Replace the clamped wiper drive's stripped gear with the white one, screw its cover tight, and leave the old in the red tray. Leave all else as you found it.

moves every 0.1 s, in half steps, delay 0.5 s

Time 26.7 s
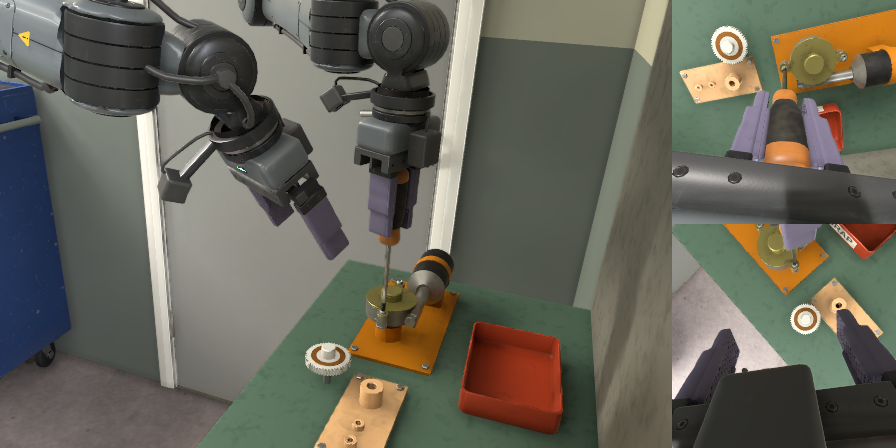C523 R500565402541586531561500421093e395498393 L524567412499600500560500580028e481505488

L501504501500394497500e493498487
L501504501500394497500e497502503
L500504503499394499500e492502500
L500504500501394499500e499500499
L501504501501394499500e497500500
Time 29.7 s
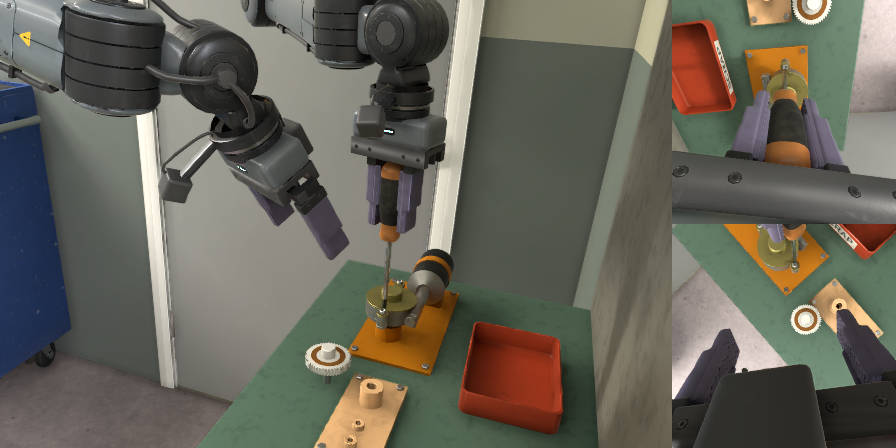C523 R500565402541585532561500421093e395498393 L524566412501600500433501574028e482506491

L500500500499608501500
L499500499500608500500
L499498499501608499500
L500498500500608500500
L500500500501608501500
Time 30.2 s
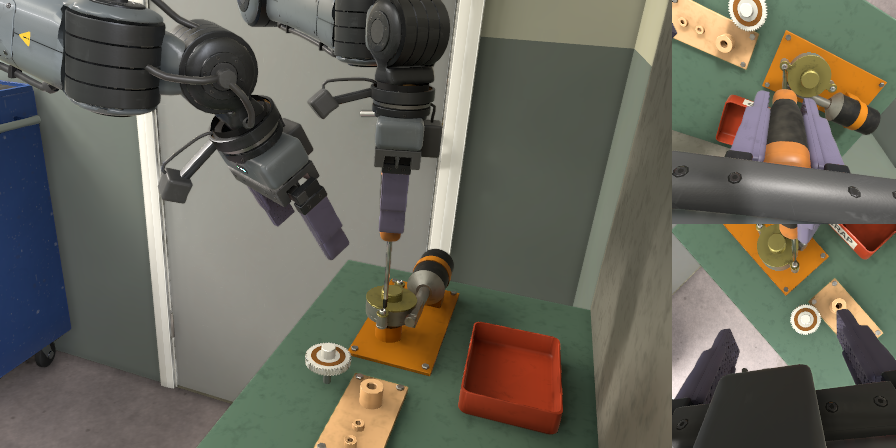C523 R500565402541585532561500421093e395498393 L524566412500600499531501595028e480506492

L500500500501608501500
L501500501500608500500
L500500500500608500500e519496480
L500500500500608500500
L501498499500606500500
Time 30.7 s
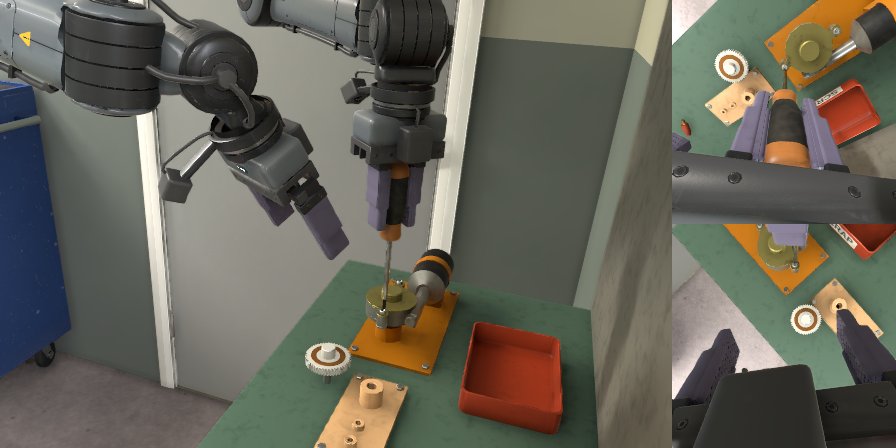C523 R500565402541585532561500421093e395498393 L524566412500600499595501531028e481506490

L500500500501606501500
L500500500501608501500e512496487
L500498500500608500500e503498497
L499500501500608500500e500500503
L500500500500608500500e500502503
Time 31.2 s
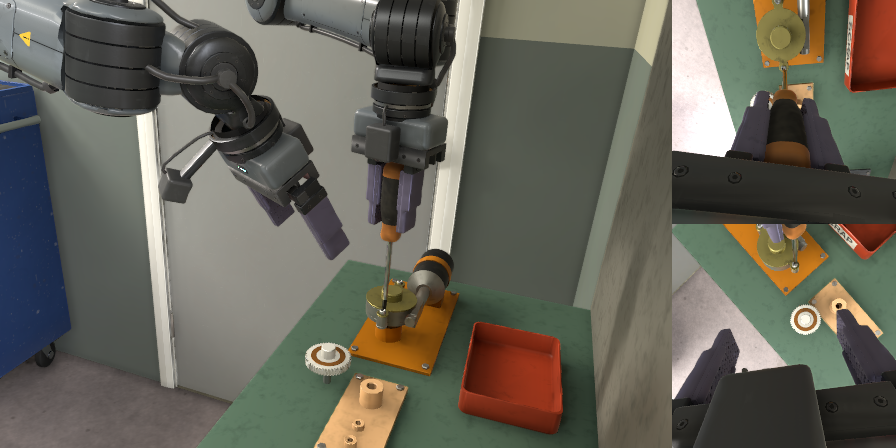C523 R500565402541585531561500421093e395498393 L524566412500600500567500426028e486504485

L500500500500600500500e499502504
L500500500500564500500
hold
hold
hold
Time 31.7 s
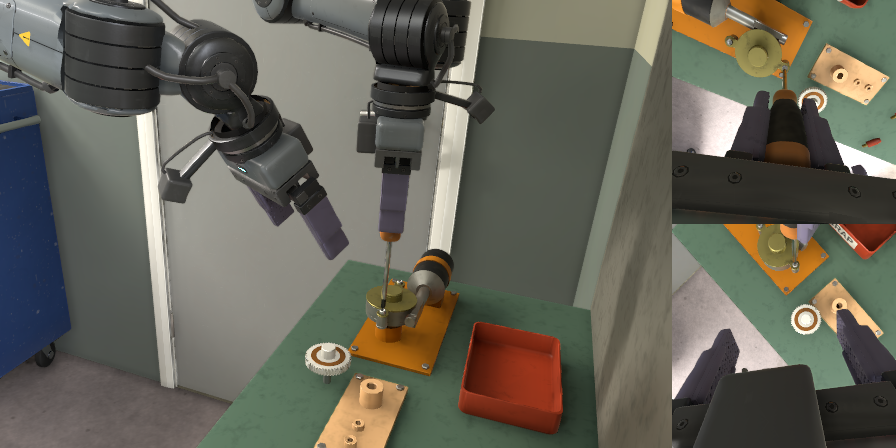C523 R500565402541585532561500421093e395498393 L524566413500600501480501402028e488504483

hold
L499502499
L499506499
L500510500500492500500
L501508501500454500500
L500504500500414500500
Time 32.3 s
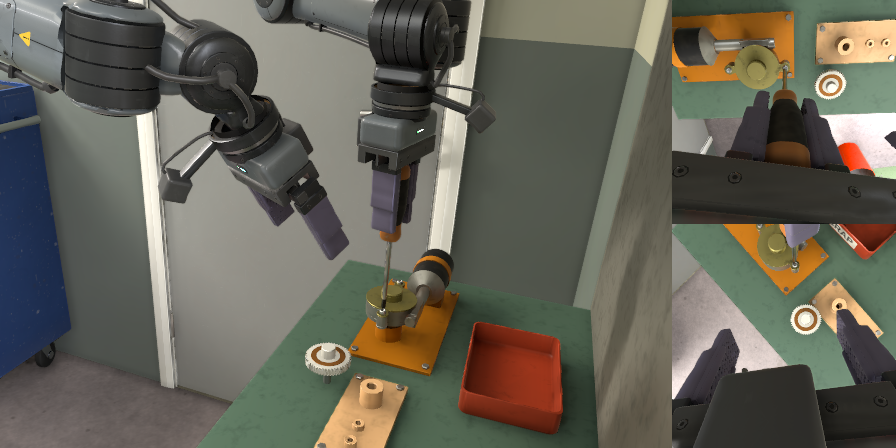C523 R500565402541585532561500421093e395498393 L524566413500600501445501417028e488504483

L499504501499394499500
L499504501499390501500
L500504500499390501500
L500504500500390500500
L500504500497390500500
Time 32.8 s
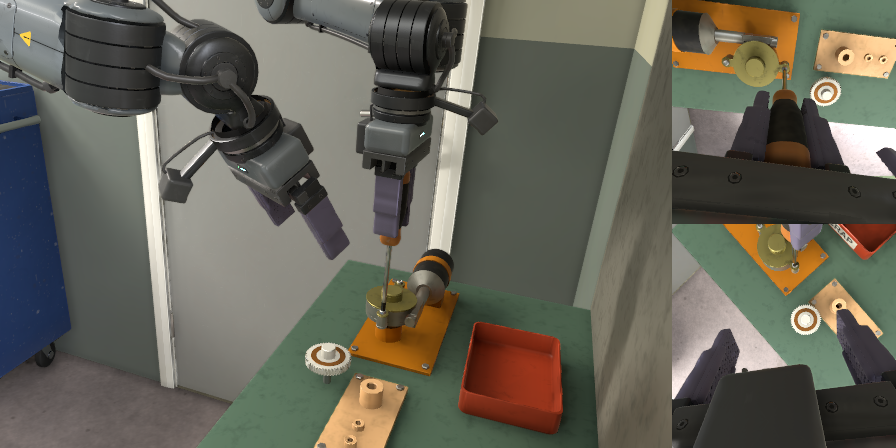C523 R500565402541585532561500421093e395498393 L524567412500600501467501406028e489504485

L500504500497390500500
L500504500497390500500
L499504499497390500500
L500504500497390500500
L501504499497390500500
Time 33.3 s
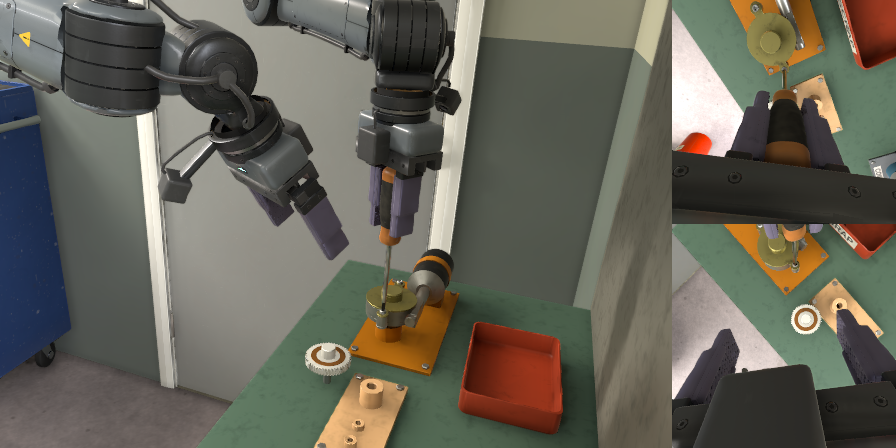C523 R500565402541586532561500421093e395498393 L524567412500600501564501423028e483505489

L501504499497388500500
L501504499499390499500
L501504499499390499500
L503504500497390500500
L501504501499390499500
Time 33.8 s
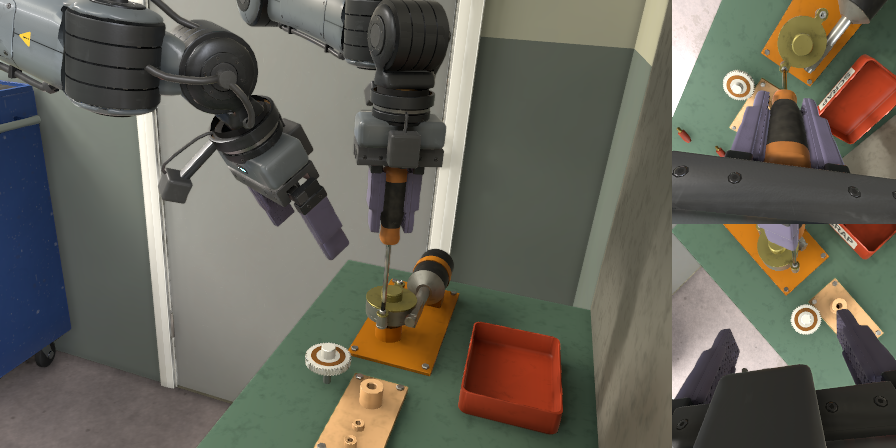C523 R500565402541585532561500421093e395498393 L524567413500600500596500527028e480506491

L500504500499388499500
L501504501499388499500
L501504501499390499500
L501504501499390499500
L501504501499390499500
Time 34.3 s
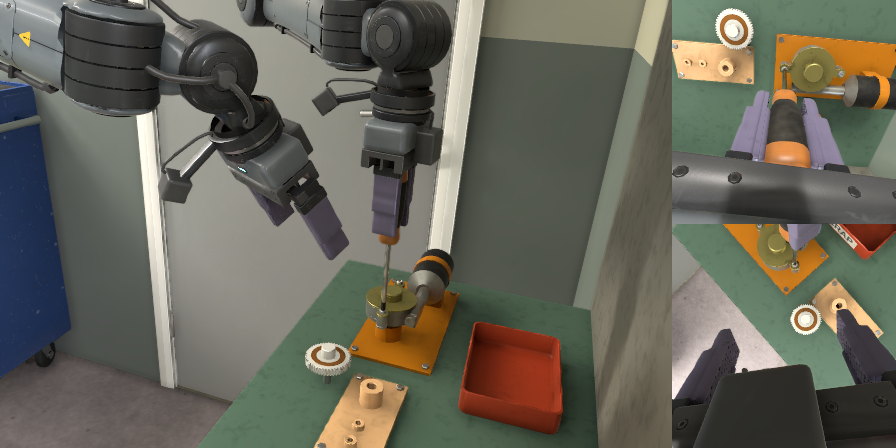C523 R500565402541586532561500421093e395498393 L524567412499600500534500594028e480506491

L501504501500390500500e498492462
L501504501500390500500
L501504501499390499500e495496476
L500504503499390499500e494500494
L500504503499390499500e494500500
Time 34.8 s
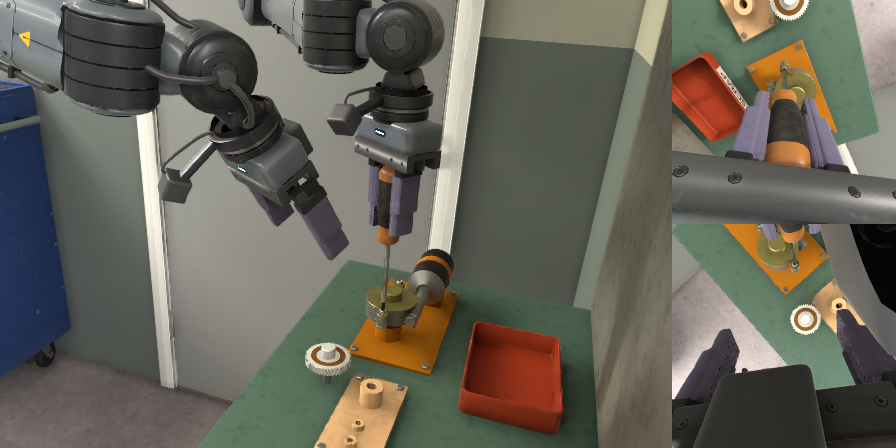C523 R500565402541586531561500421093e395498393 L524567412501600500436501577028e481505487

L499504501501388499500e500500500
L500504500500390500500e500500500
L500504503500398500500e496498496
L499504501501436499500
L499506501500476500500
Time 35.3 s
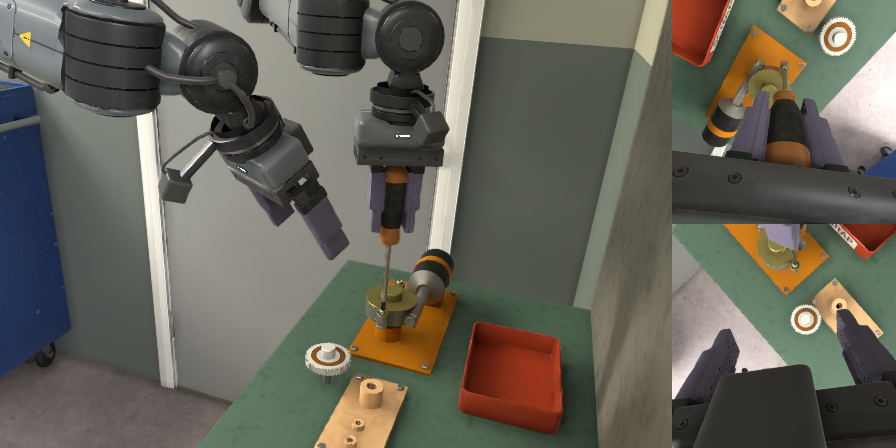C523 R500565402541585532561500421093e395498393 L524567412501600500404501473028e482504480

hold
hold
L499498501
L499492501500508500500
L500492500500546500500
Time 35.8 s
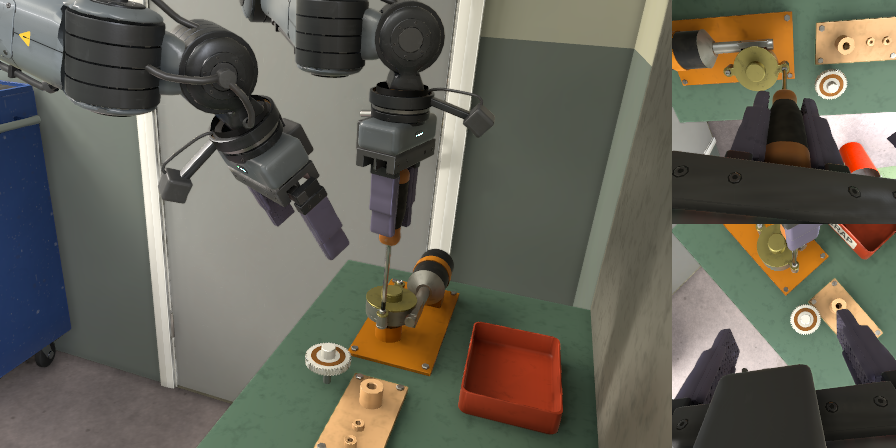C523 R500565402541585531561500421093e395498393 L524567412501600501444501417028e483503479

L503496500500588500500
L500498500500606500500
L500498500500608500500
L500500500500608500500
L500500500500608500500
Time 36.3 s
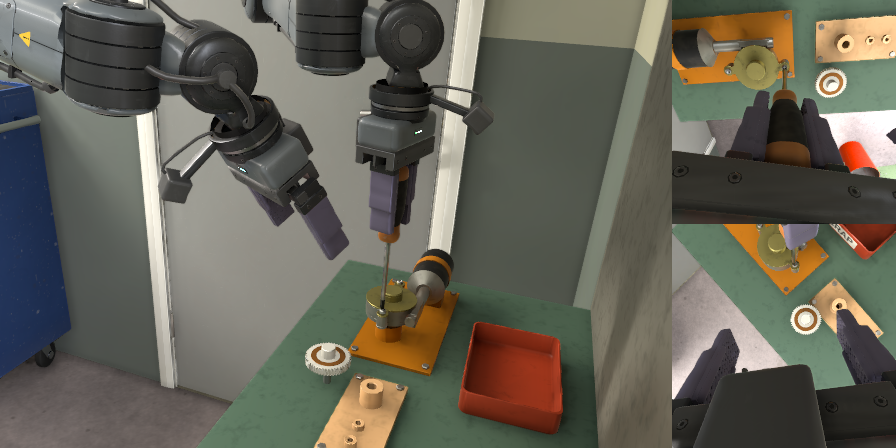C523 R500565402541585532561500421093e395498393 L524566412501600501439501421028e483503480

L500500500500606500500
L500500500499608501500
L499500499499608501500
L500500497500608500500
L500500500500608500500
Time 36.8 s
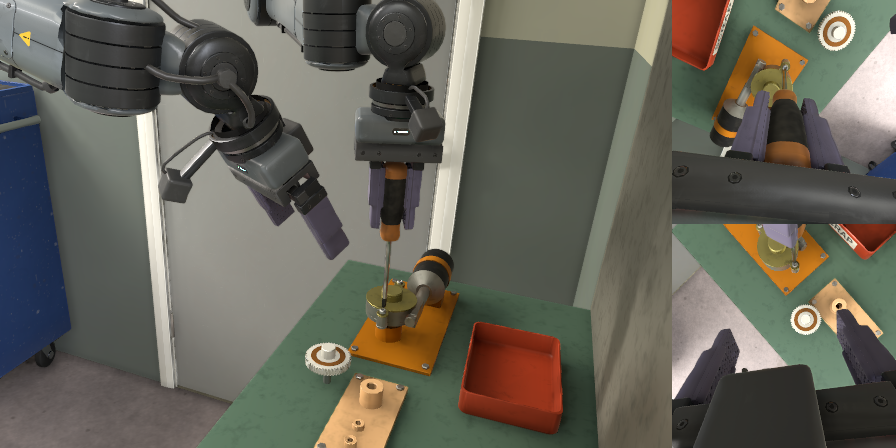C523 R500565402541585532561500421093e395498393 L524566412501600501402501521028e483505488

L501500501500608500500
L500500500500608500500
L500498500500608500500
L500498500501608501500
L500500500501608501500
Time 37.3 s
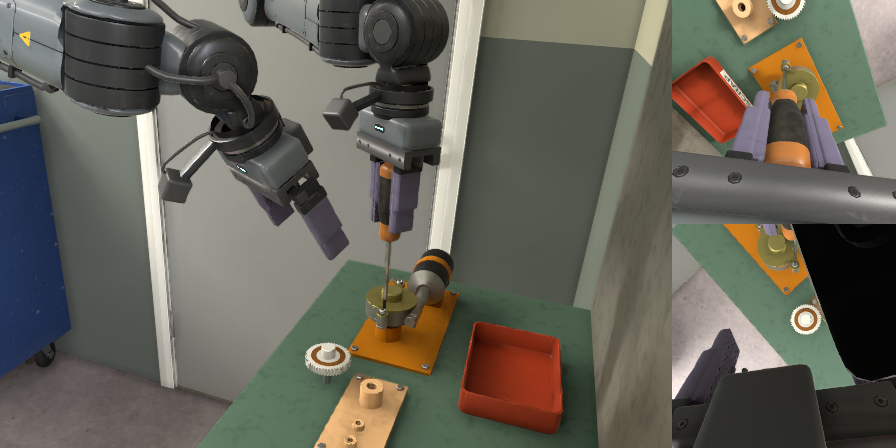C523 R500565402541585532561500421093e395498393 L524566412501600499459501591028e481506491

L501500499500606500500
L500500500500606500500
L500500500500608500500
L500498500500608500500
L500498500500608500500e515496479
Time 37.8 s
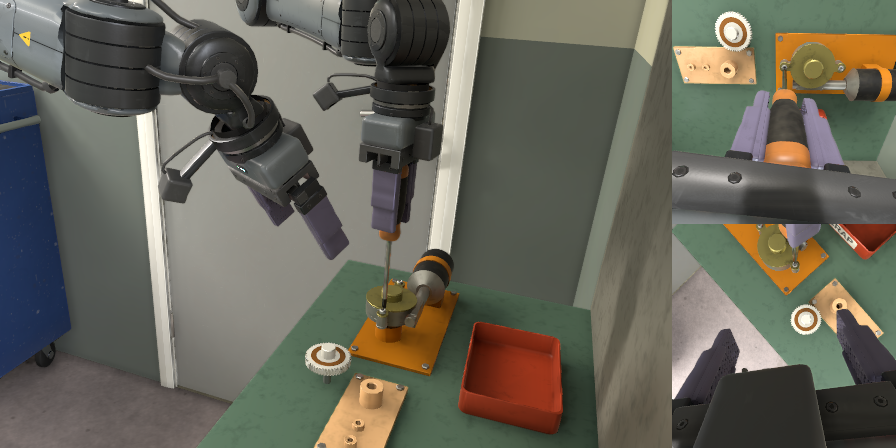C523 R500565402541585532561500421093e395498393 L524566412500600500559500581028e480506492

L500500500500608500500
L500500500501608501500
L497500500501608501500
L500500500500608500500
L501498499500608500500e513496490
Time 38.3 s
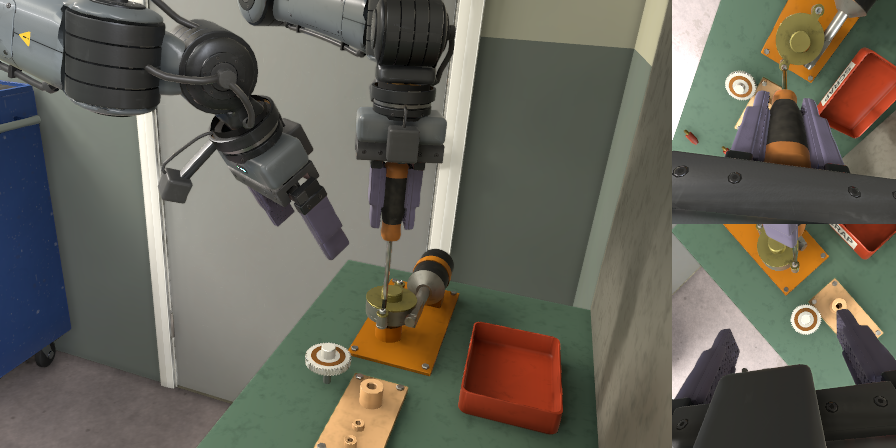C523 R500565402541586532561500421093e395498393 L524566412500600500598500480028e483505488

L501498499500608500500e504498493
L497500500500608500500e501500499
L501500501501608499500e500500503
L501500501500600500500e499500504
L500500500500562500500
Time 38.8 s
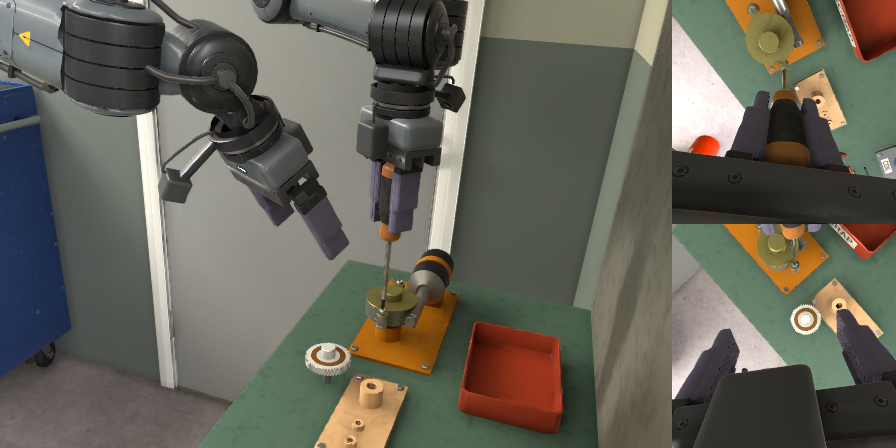C523 R500565402541585531561500421093e395498393 L524566413500600500541500409028e487504484

L500500500500522500500
hold
hold
L499500499
L499502499
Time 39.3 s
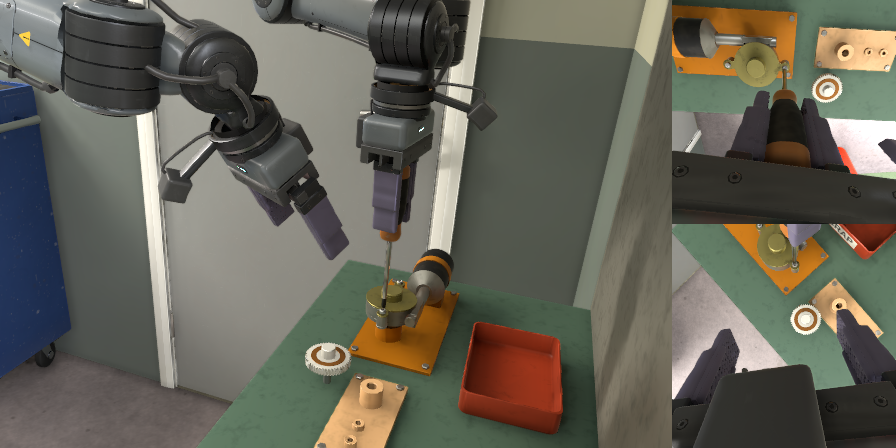C523 R500565402541585532561500421093e395498393 L524566413501600501446501416028e488504484

L499506499
L500510500500492500500
L500508500500454500500
L500504500500412500500
L497504500500394500500
L499504501499390501500
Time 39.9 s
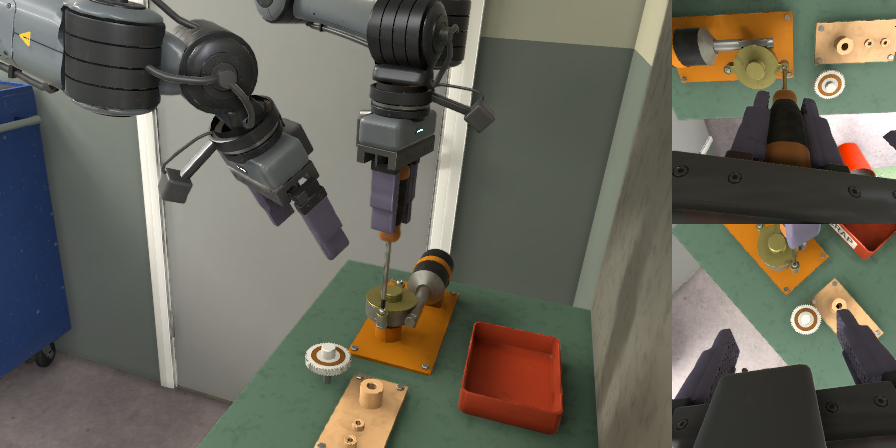C523 R500565402541585532561500421093e395498393 L524566412500600501445501417028e489504483

L499504501497390500500
L497504500497390500500
L499504499499390501500
L499504499499390501500
L500504500497390500500
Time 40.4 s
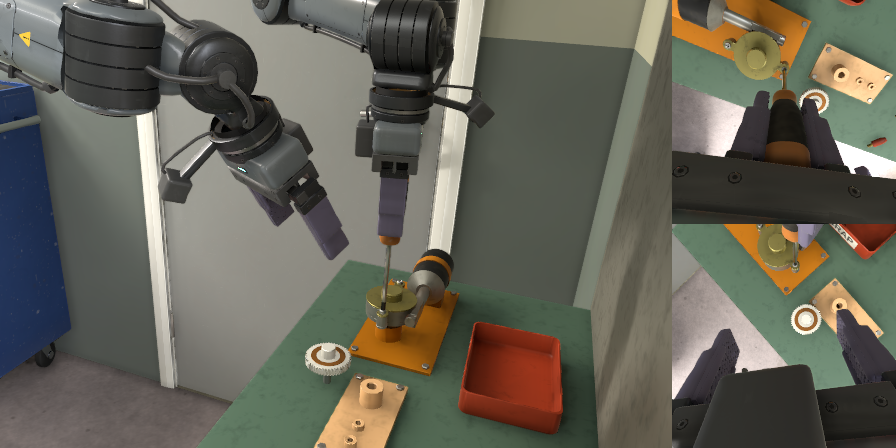C523 R500565402541585532561500421093e395498393 L524567412501600502507502400028e485505487

L500504500496390501500
L499504499497388500500
L499504499497388500500
L501504499497390500500
L501504499497390500500
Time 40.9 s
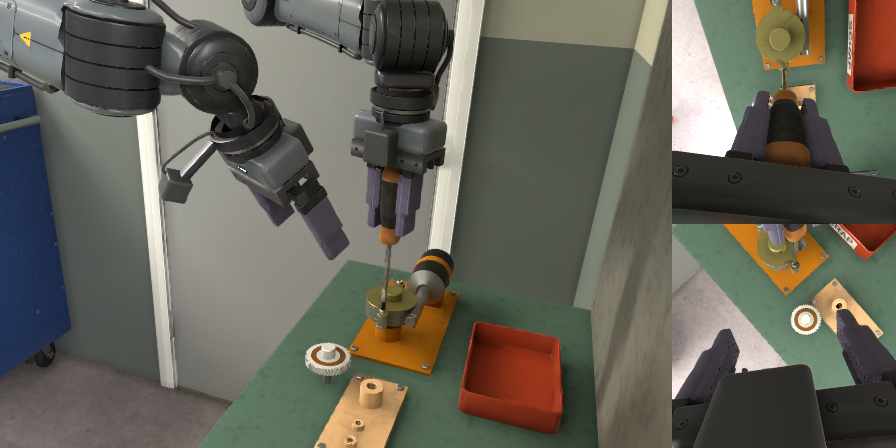C523 R500565402541585532561500421093e395498393 L524567412500600502585501447028e482505490

L501504499497390500500
L500504500497390497500
L500504500497390497500
L503504500497390500500
L503504500499390499500
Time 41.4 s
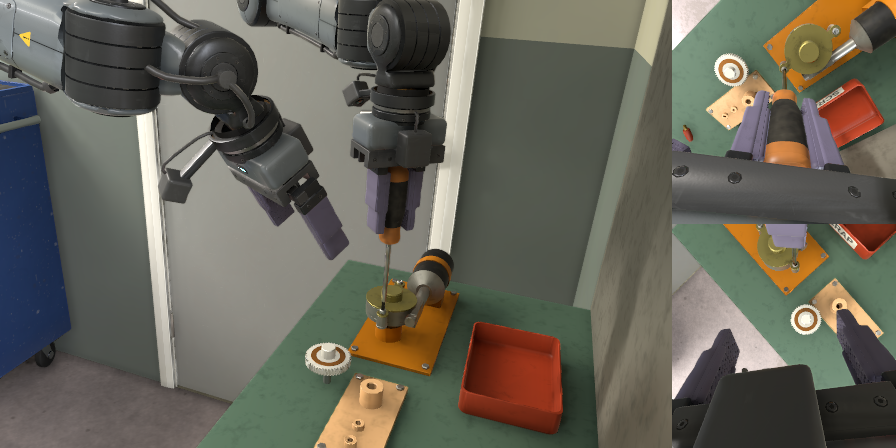C523 R500565402541585532561500421093e395498393 L524567412500600501588500547028e481506491

L501504499499390499500
L501504501499390499500
L501504501499390499500
L501504501499390499500e495494465
L501504501499388499500
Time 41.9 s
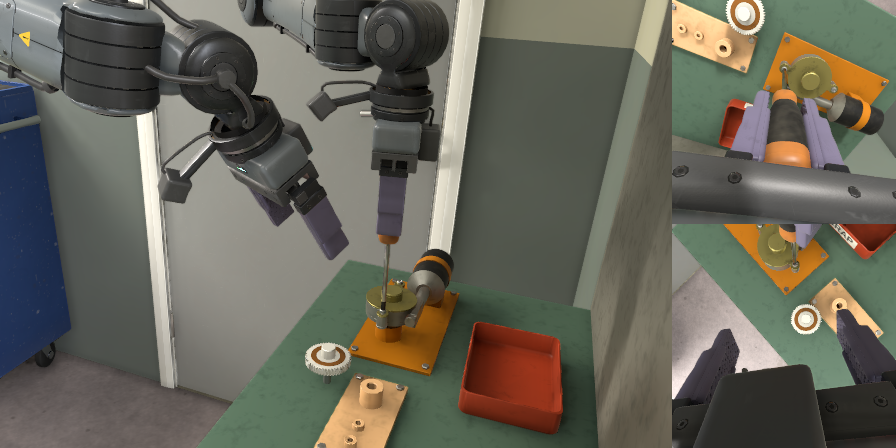C523 R500565402541586532561500421093e395498393 L524567412500600500493500600028e482505489

L501504501499388499500e492496476
L500504503499390499500e494500494
L500504503499390499500e494500500
L499504501501390499500e499500501
L500504500501390499500e500500500
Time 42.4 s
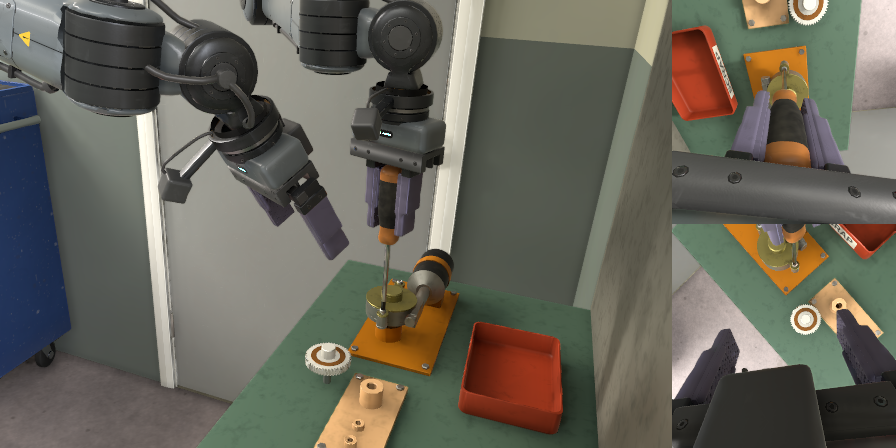C523 R500565402541586531561500421093e395498393 L524567412501600500416500554028e482504483

L499504501500398500500e497498492
L499504501500436500500
L499504501500476500500
hold
hold
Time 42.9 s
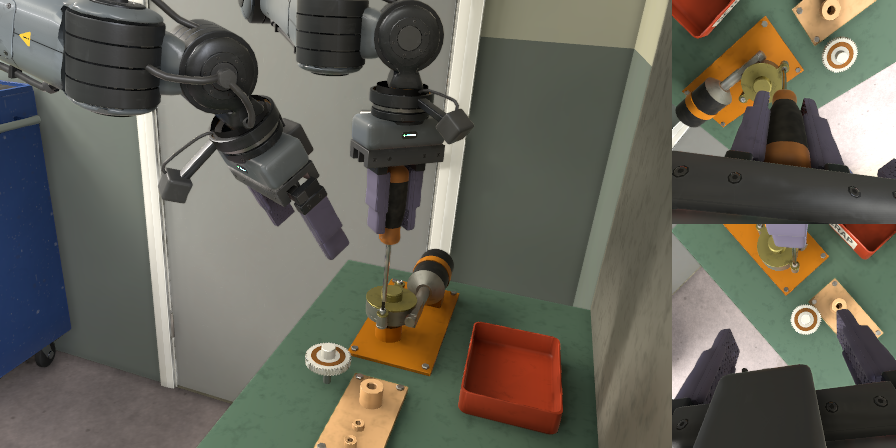C523 R500565402541585531561500421093e395498393 L524567412501600500417501444028e483504480

L499498501
L499492501500508500500e512502517
L500492500500546500500e512504528
L503496500500588500500
L500498500500606500500
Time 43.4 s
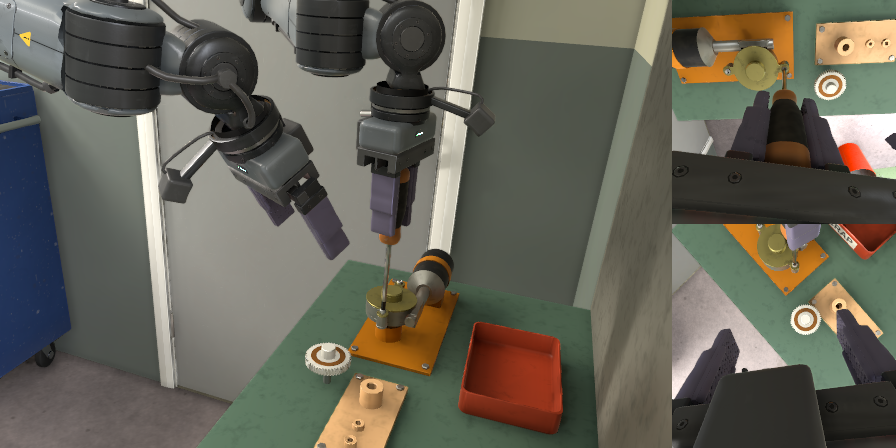C523 R500565402541585532561500421093e395498393 L524567412501600501445501417028e483503479

L500498500500608500500
L500500500500608500500
L499500499499608501500
L500500500500606500500
L500500500500606500500
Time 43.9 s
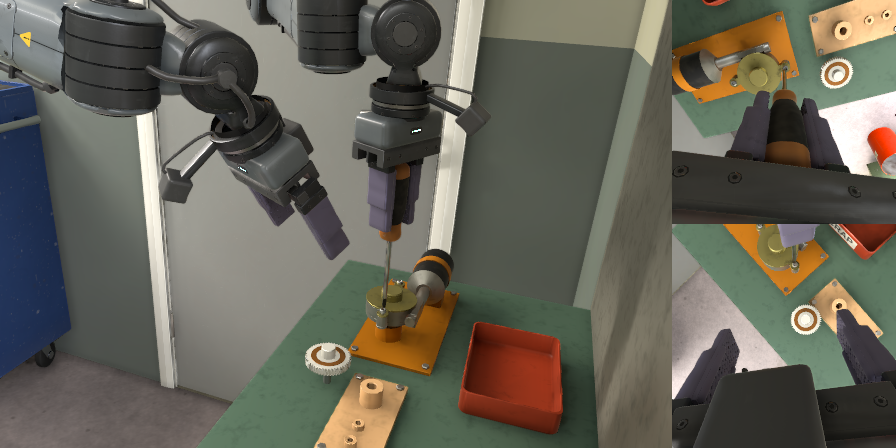C523 R500565402541585532561500421093e395498393 L524566412501600501413502450028e484505485

L501500499501608501500
L501498499501608501500
L500500500500608500500
L499500501500608500500
L499500499500608500500
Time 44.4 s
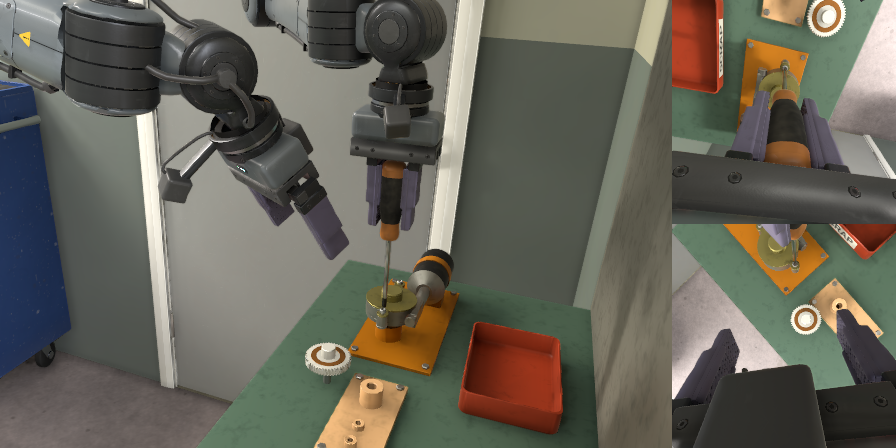C523 R500565402541585532561500421093e395498393 L524566412501600500409501540028e482506490

L500498497500608500500
L500500500501608501500
L500500500501608501500
L500498500500608500500
L500498500500608500500
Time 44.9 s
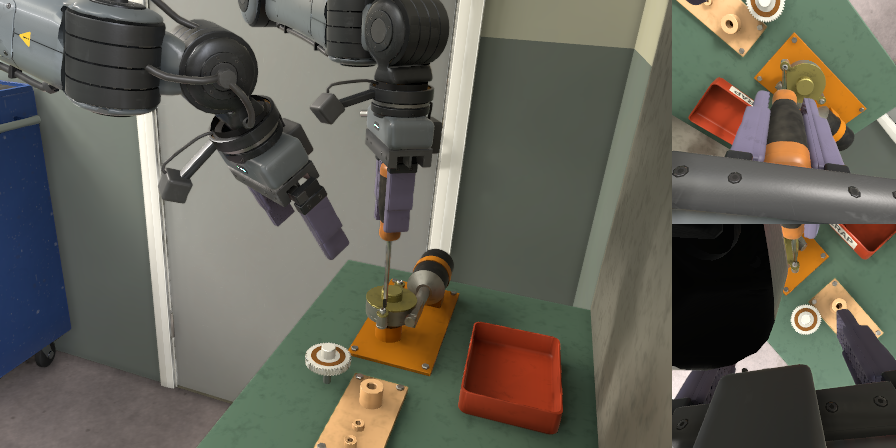C523 R500565402541585532561500421093e395498393 L524566412501600500500500600028e481506492

L500500500501608501500
L500500500501608501500
L500500500500608500500
L500500500500608500500
L500500500500608500500e519494474
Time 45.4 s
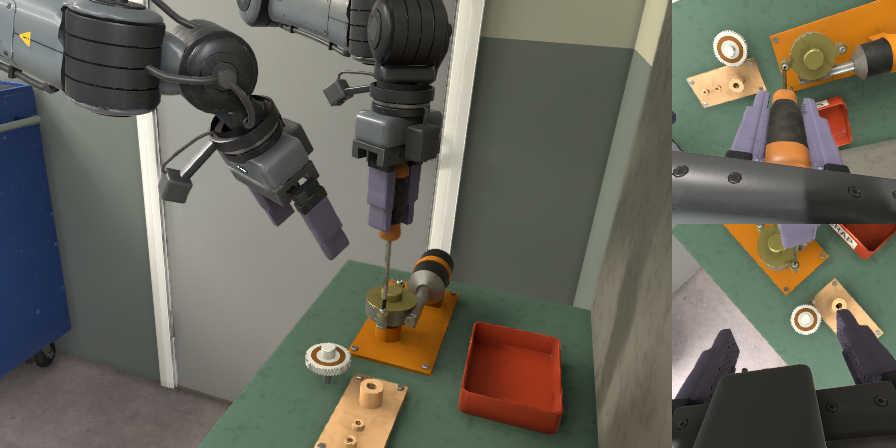C523 R500565402541585532561500421093e395498393 L524565412500600500587500550028e481506491

L500498500501608501500
L500500500501606501500
L499500499500606500500e511494491
L501500501500608500500e504498501
L500500500500608500500e503498500
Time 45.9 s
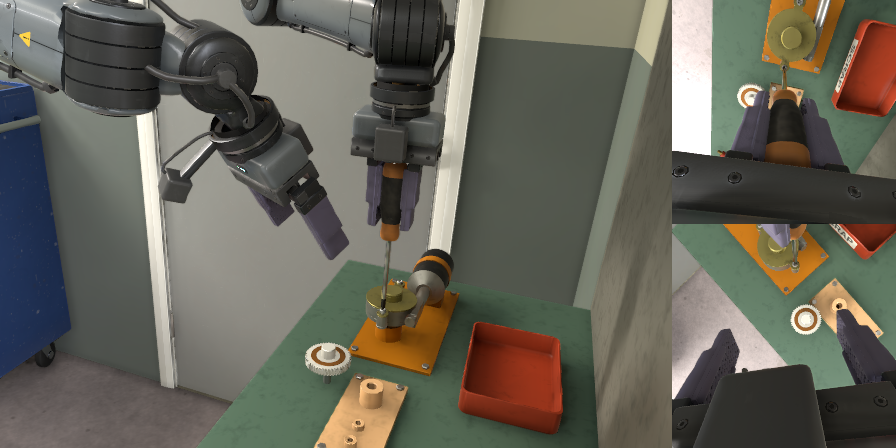C523 R500565402541585532561500421093e395498394 L524566412500600500587500450028e485505486

L501498499500608500500e501500501
L500500500500602500500e500500503
L499500501500562500500
L500500500500520500500
hold
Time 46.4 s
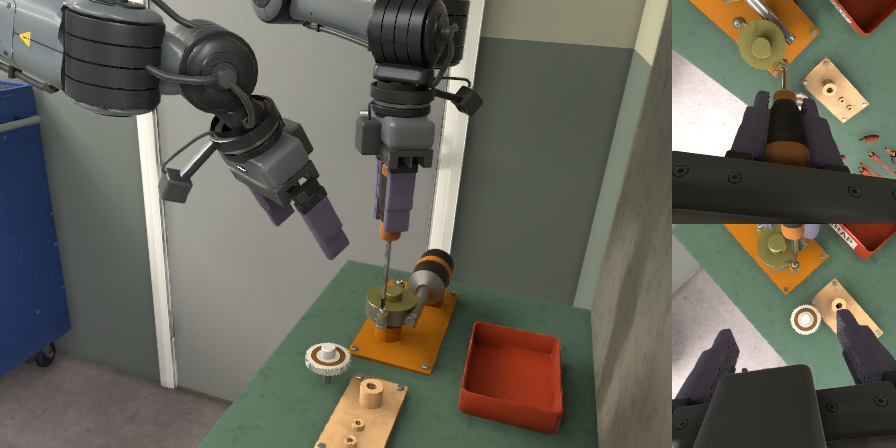C523 R500565402541585532561500421093e395498394 L524566412500600501511501401028e487504483

L500500500500500500500
hold
hold
L501502499
L503506500
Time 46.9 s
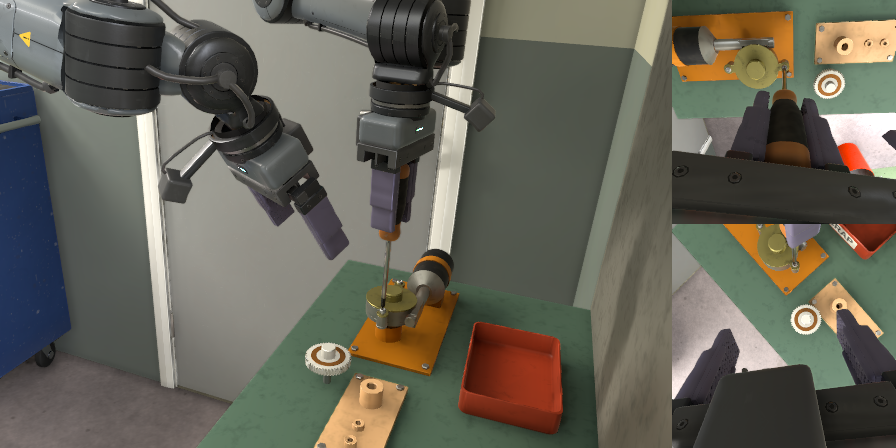C523 R500565402541585532561500421093e395498393 L524566412500600501445501417028e488504483

L501510501500492500500
L500506500500454500500
L500504500500412500500
L499504501500394500500
L499504501499390499500
L499504501499390499500
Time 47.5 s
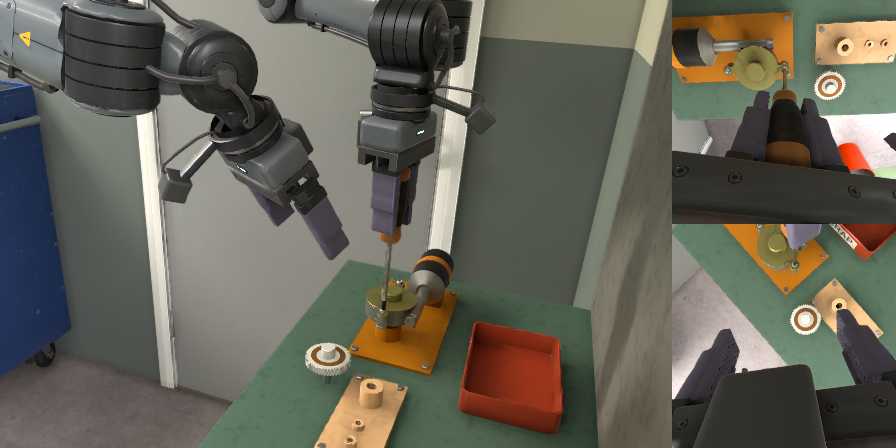C523 R500565402541585532561500421093e395498393 L524567412500600501447501415028e490504484

L500504500499390501500
L500504500499390501500
L499504499497390500500
L500504500497390500500
L499504499497388500500
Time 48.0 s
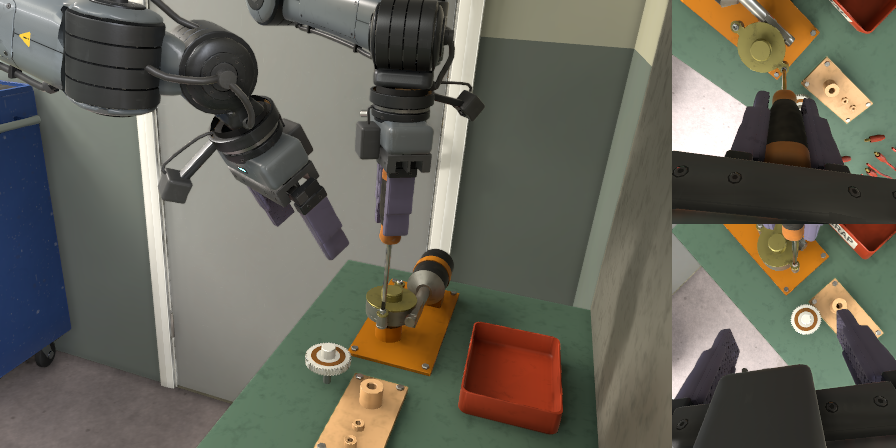C523 R500565402541586532561500421093e395498393 L524567412501600501537501407028e484505488

L499504499497388500500
L499504499497390500500
L500504500497390500500
L500504500499390499500
L500504497499390499500
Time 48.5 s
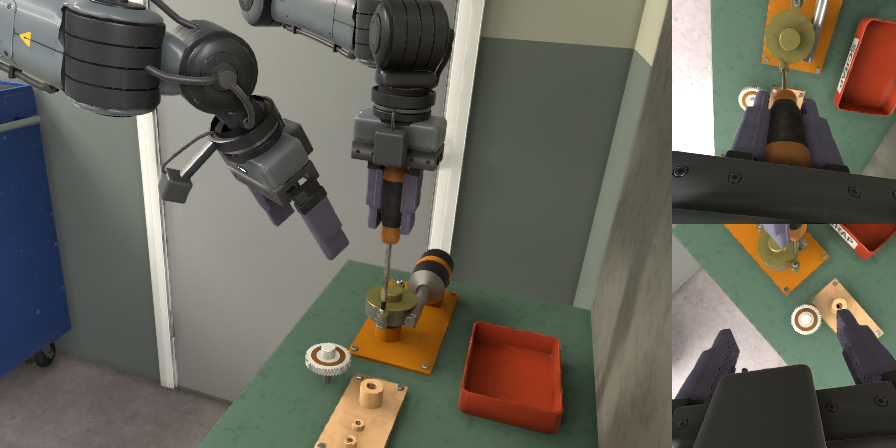C523 R500565402541585532561500421093e395498393 L524567412499600501599501486028e481506491

L501504499499390499500
L501504499499390499500
L501504499499390499500
L500504500499390499500
L500504500500390497500
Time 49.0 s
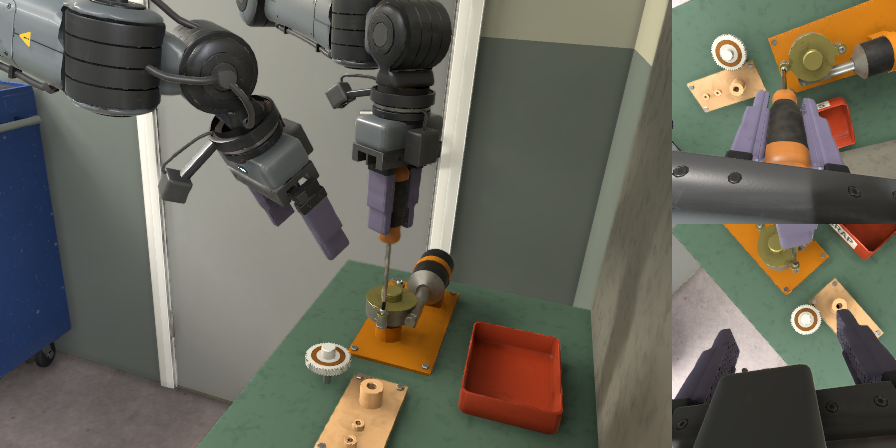C523 R500565402541585532561500421093e395498393 L524567412499600500562500579028e480506491

L501504501500390497500
L501504501499390499500
L501504501499390499500e498494465
L501504501500390497500
L501504501501388499500e500494477
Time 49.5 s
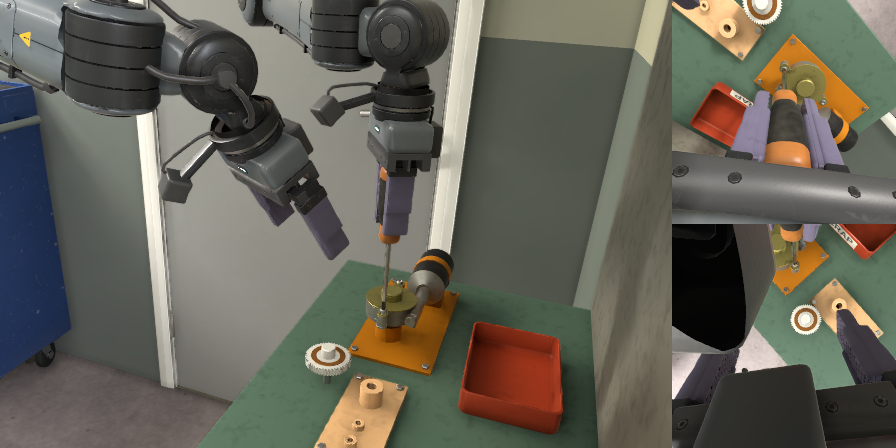C523 R500565402541586532561500421093e395498393 L524567412500600500463500593028e482505488

L501504501500390500500e500498494
L500504503501390499500e499500501
L499504501501390499500e500500503
L499504501501390499500e499500496
L499504501500398500500e498498490
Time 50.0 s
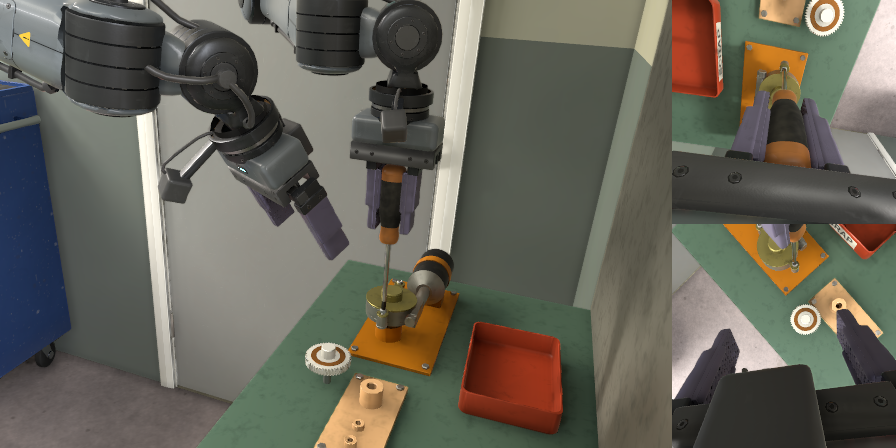C523 R500565401541586531561500421093e395498393 L524567412500600500401500514028e482504480

L499504501500436500500
L499504501500478500500
hold
hold
L499492501
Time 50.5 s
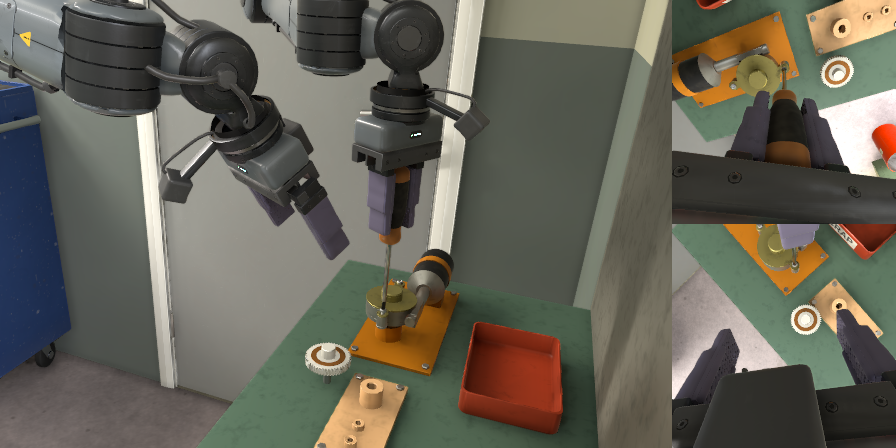C523 R500565402541585532561500421093e395498393 L524567412501600501430501429028e483504480

L500480503500502500500e529504528
L506472514500510500500e538504542
L510476530500518500500
L513486538500526500500
L515496545501532501500
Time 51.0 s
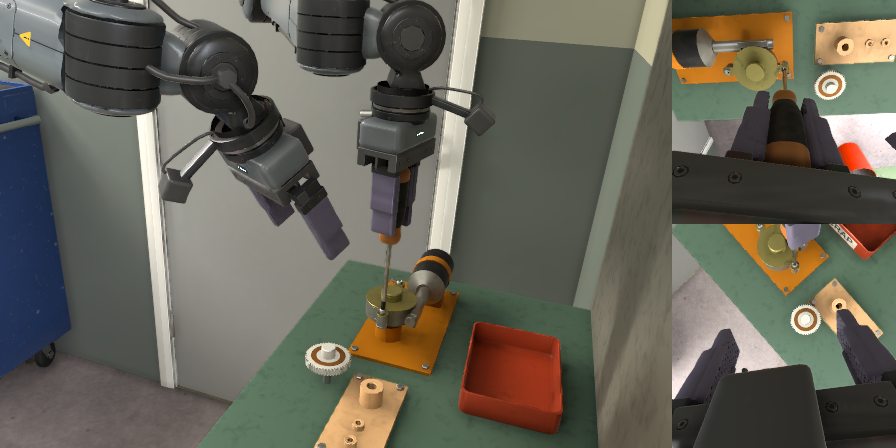C523 R500565402541586531561500421093e395498393 L524566412501600501444501417028e484504480

L518500548501536501500
L518500548500536500500
L518500548500534500500
L516502544500530500500
L510508527500520500500
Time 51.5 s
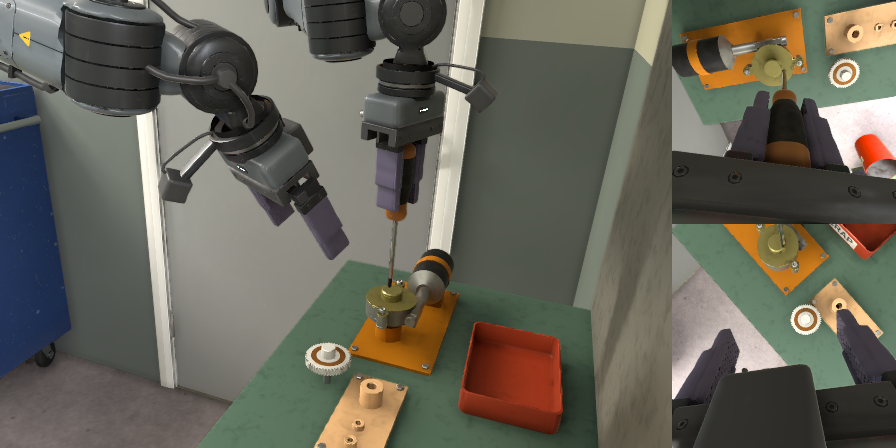C523 R500565402541585532561500421093e395498393 L527561421501600501429501430028e490505492

L503512511500516500500
L501508501500548500500
L501504501500586500500
L501502501500602500500
L500502500500606500500
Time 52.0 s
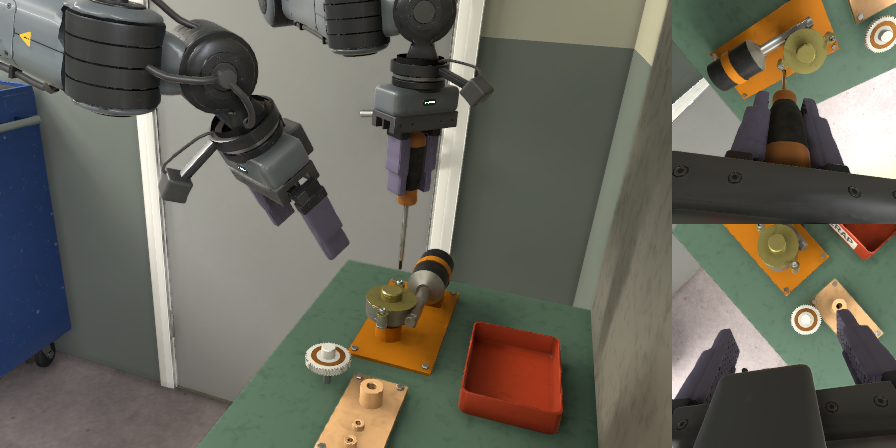C523 R500565402541585532561500421093e395498393 L531562432501600501412501452028e487506500

L500500497500606500500
L499500499500606500500
L500502500500606500500
L500502500500604500500
L499500499499606501500
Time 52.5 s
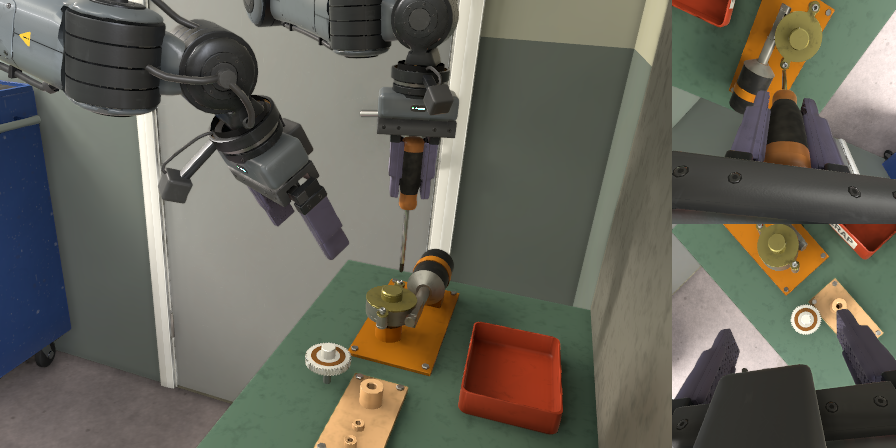C523 R500565402541585532561500421093e395498393 L531564433501600500402501517028e481506502

L500500500500606500500
L500502500500604500500
L500502500500606500500
L499502499500606500500
L500500500500606500500
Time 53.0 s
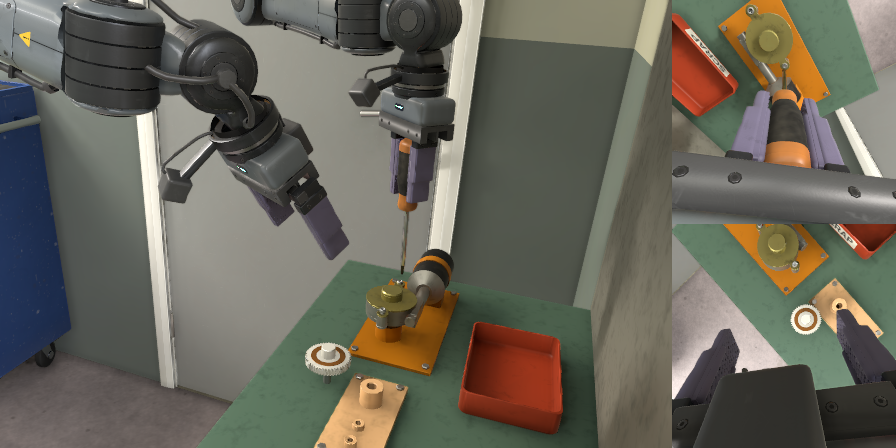C523 R500565402541585532561500421093e395498393 L531564432501600500464501593028e476506504

L501500501501606501500
L499502501501606501500
L499502499500606500500
L500500500500606500500
L501500501500604500500
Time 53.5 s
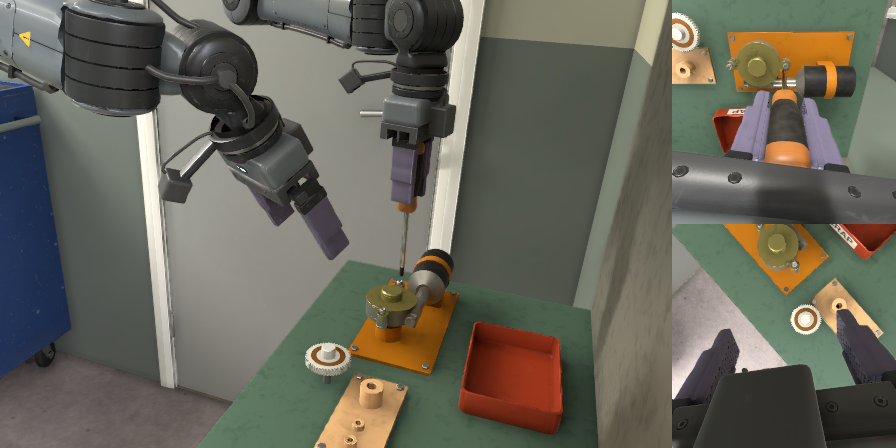C523 R500565402541586532561500421093e395498393 L531564432500600499569501573028e473506502

L500500500500604500500
L500502500500606500500
L500502500500606500500
L500500500500606500500
L501500499500606500500
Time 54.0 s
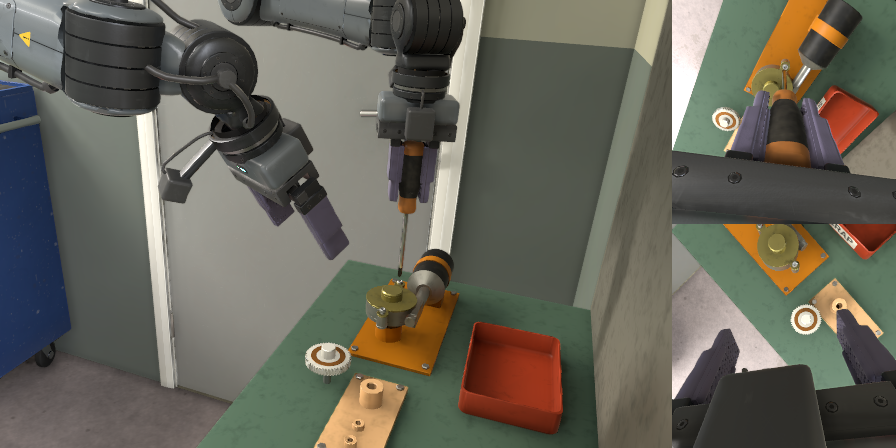C523 R500565402541585532561500421093e395498393 L531565432499600500599501489028e473506499

L501502501500606500500
L501502501500604500500e510498490
L500500500501604501500e503500500
L500500500501606499500e501500504
L499502499500606500500e504502504
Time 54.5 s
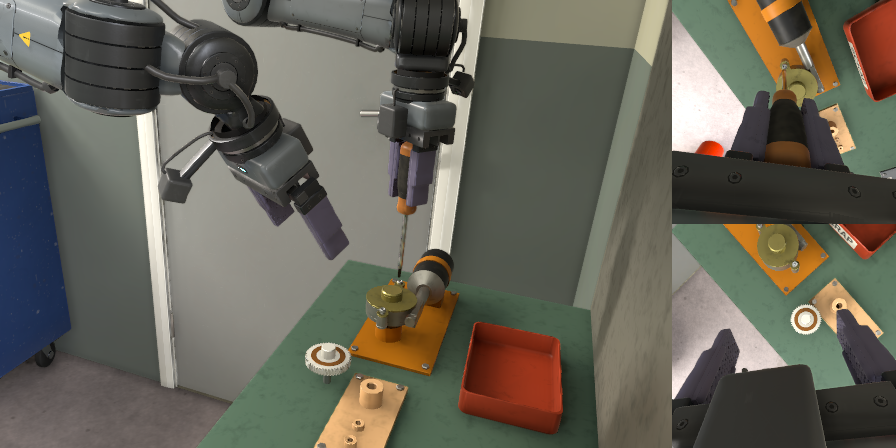C523 R500565402541586531561500421093e395498393 L531565432500600500533500406028e477506493

L503502500500606500500e503500503
L501500499500606500500e504500501
L500500500500600500500e504500501
L500500500500562500500
L500500500500520500500
